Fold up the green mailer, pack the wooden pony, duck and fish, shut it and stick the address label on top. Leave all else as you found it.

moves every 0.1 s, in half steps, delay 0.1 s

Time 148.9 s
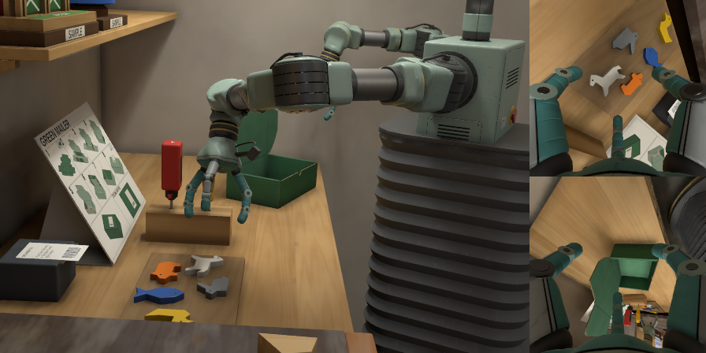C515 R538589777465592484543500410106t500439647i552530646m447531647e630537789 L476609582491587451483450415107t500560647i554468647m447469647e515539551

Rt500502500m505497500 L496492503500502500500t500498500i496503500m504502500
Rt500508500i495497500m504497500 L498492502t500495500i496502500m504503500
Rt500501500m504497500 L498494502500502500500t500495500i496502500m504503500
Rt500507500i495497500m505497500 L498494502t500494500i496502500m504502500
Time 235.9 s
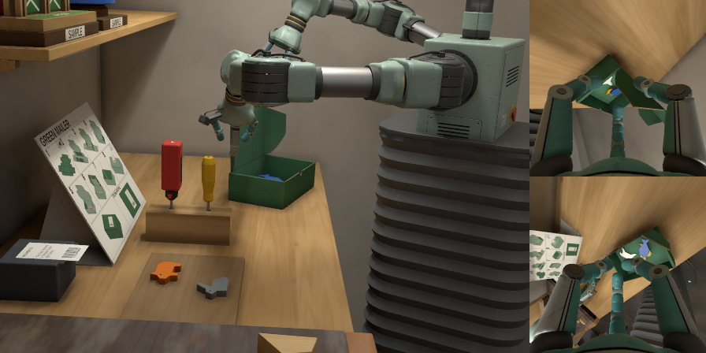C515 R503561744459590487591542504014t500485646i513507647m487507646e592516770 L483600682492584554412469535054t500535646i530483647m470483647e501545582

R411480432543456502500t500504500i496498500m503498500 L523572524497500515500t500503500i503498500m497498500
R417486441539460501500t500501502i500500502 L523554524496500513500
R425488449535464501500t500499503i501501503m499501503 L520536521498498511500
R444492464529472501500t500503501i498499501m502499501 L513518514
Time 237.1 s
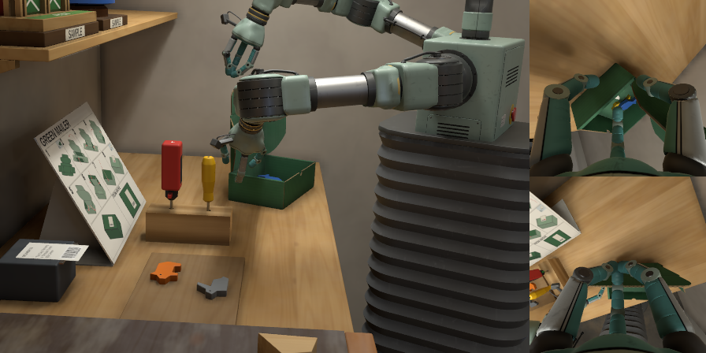C515 R480558729461592505580532551000t500493647i506504647m493504647e571510745 L487614687484584552415461535061t500539646i533481647m466480647e500551587

hold
R504498501
hold
R505498503
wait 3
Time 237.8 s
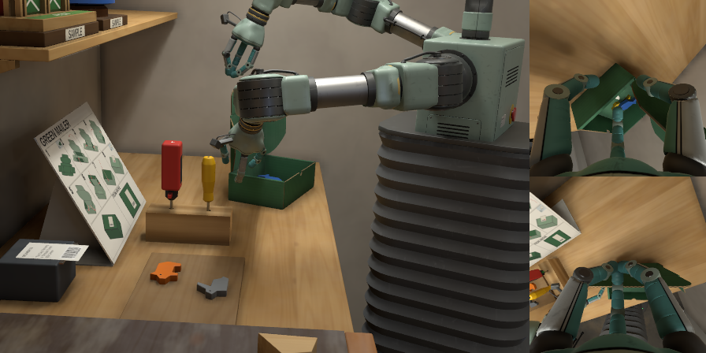C515 R480558730461592505580532551000t500493647i506504647m493504647e571510746 L487614687484584552415461535061t500539646i533481647m466480647e500551587

R524496508494508499500 L498484498498502498500i499500500m501501500
R544496518486516501500t500502498i497498497m504498498 L493470495497506496500t500495500i494504499m506504499
R570496533476526501500t500498499i501501498m499501499 L488452492499508494500t500497500i498501500m502502500
R586500544469532500500t500497500i503502500m498501500 L488442490499510494500t500494499i492505498m508505498e499460494
R594506555463536499500t500493500i506504500m494503500 L490432492499512494500t500499500i500500501m501500500
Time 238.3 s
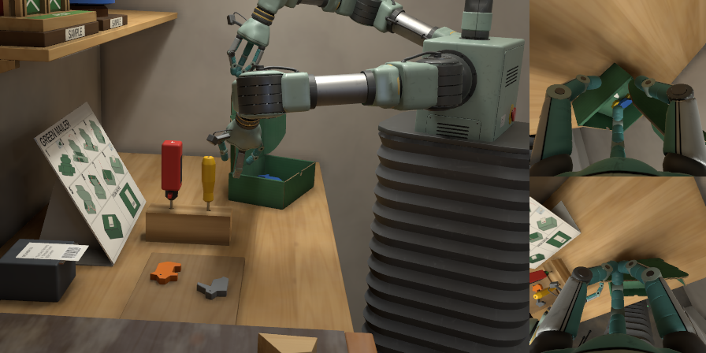C515 R485558732461592502584535543000t500492647i507504647m493504647e576510752 L486611686486585551415463538054t500535646i530483646m470483646e500549586

R597514561461538497500t500496500i504502500m496502500 L495430493499512494500t500495499i493504498m507504498
R596520565459538498500t500494500i506503500m494504500 L497430493500514492500t500499501i501500501m499499501
R595528567458540496500t500497500i504502500m497502500 L497432493502514491500t500496499i494504498m506503499
R591538568458540494500t500494500i506503500m495503500 L495434493503514493500t500499501i501499501m499499501
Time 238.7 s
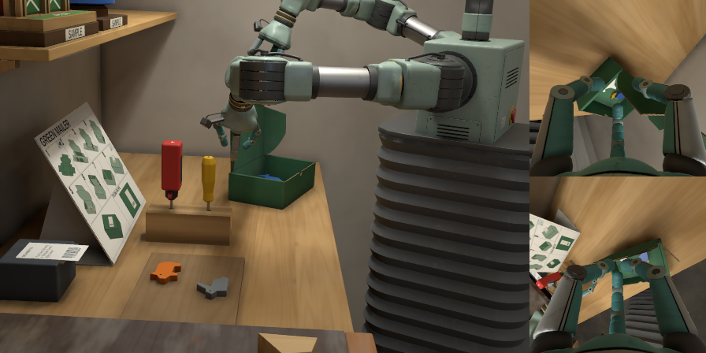C515 R501560741460591490590541515012t500486647i512507646m488507646e591515768 L484599685493585552416467544045t500532646i526485645m474485645e500542585

R586548565458540492500t500496500i503502500 L493436495503514495500t500496499i495503499m505503499
R577556560458538492500t500494500i505503500m495503500 L493440495504512497500t500499501i501499501m499499501
R568562556458538492500 L493446495504512499500t500496499i495503499m505503499
R559566550459536490500t500495500i505503500m495503500 L497454494504510499500t500499501i501500501m499500501
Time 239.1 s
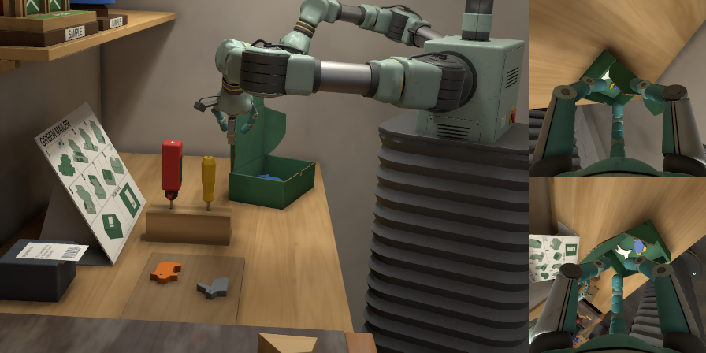C515 R515567752460589477591537484024t500480647i517510646m483510646e607525781 L483589684501584554419469550039t500529646i523487645m477486645e501538584

R549564543461532489500e554556526 L501464494504510501500t500496499i495503499m505503499
R537556536466528490500t500496500i504502500m496502500 L505472495504506501500t500500501i501499501m499499501
R527548525474522493500t500499500i501500500m499500500 L507484497504504501500t500496499i494503499m506503499
R507548505483514495500t500501500 L510508510504502501500t500499501i500500501m500500501
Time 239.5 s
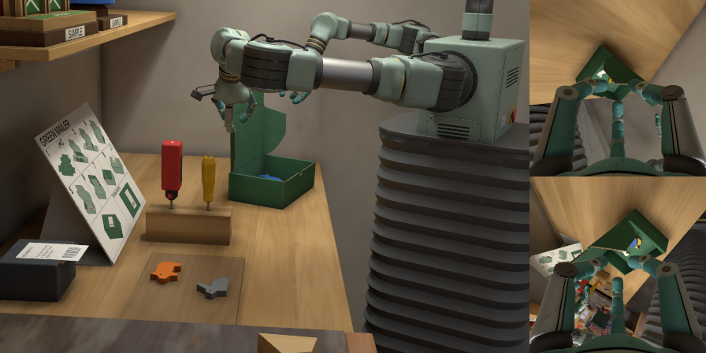C515 R524578760459584465587526458035t500474647i522513646m478512646e618535787 L483582683503583555422467554034t500526646i521488646m479488646e501536583

R489550486t500504500i497498500m503499500 L508534523t500495498i494503498m506503498
R479550476t500506498i493496498m507497498 L506546531t500499501i500500501m500500501
R477546474t500503500i498499500m502499500 L504548532t500496499i495503498m505503498
R482536479t500503499i496498499m503498499 L505536527t500490496i487507494m513508494
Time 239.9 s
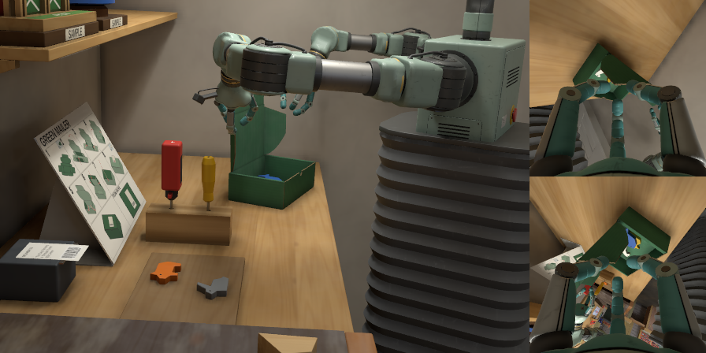C515 R523587759458582461585520451029t500478646i520511646m481511646e619541787 L484586686504582557423466554026t500522645i518490645m482490645e500538584

R488526482t500509497i489494495m510494495 L506526519500500500500t500497501i498501501m502501501
R493514487t500504501i497499501m502499501 L507514513t500500502i501499503m499499503
R498506490t500499502i499500502m500500502 L507508507t500501503i508496504m498499504
Rt500494502i501500503m499501503 Lt500497500
